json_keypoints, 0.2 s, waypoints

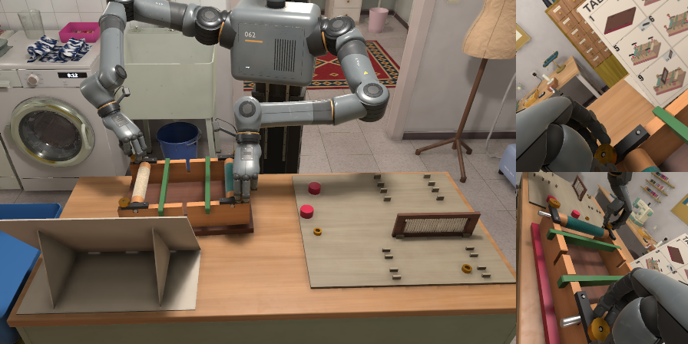R 495 -343 127, 2 4 -100, 50 86 4, 26, tips 13 26 123, 25 68 125, 6 69 125, -13 42 57. L 601 16 124, 4 1 -100, -97 -22 -4, 19, tips 17 -30 123, 25 -67 124, 6 -64 124, -14 -43 56. Base. Camera 1439 229 839, -79 -16 -60, -21 98 1
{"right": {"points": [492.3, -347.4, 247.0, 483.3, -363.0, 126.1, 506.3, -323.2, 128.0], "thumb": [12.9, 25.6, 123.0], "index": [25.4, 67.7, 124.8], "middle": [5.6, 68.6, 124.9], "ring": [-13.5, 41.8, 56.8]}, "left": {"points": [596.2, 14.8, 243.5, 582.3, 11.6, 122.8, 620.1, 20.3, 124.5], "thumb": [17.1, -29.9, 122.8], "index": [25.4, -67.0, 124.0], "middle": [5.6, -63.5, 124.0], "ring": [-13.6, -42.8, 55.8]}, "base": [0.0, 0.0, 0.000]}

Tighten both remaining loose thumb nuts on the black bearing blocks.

{"right": {"points": [494.0, -348.3, 246.8, 487.9, -368.9, 125.6, 501.4, -316.1, 128.3], "thumb": [15.5, 21.3, 124.0], "index": [26.3, 72.4, 124.7], "middle": [5.6, 72.6, 124.7], "ring": [-13.4, 40.7, 63.0]}, "left": {"points": [595.9, 14.7, 244.4, 589.1, 13.1, 124.0, 612.8, 18.5, 125.0], "thumb": [20.1, -44.6, 118.9], "index": [24.4, -55.0, 120.5], "middle": [5.6, -58.9, 122.5]}, "base": [-0.1, 0.0, 0.000]}
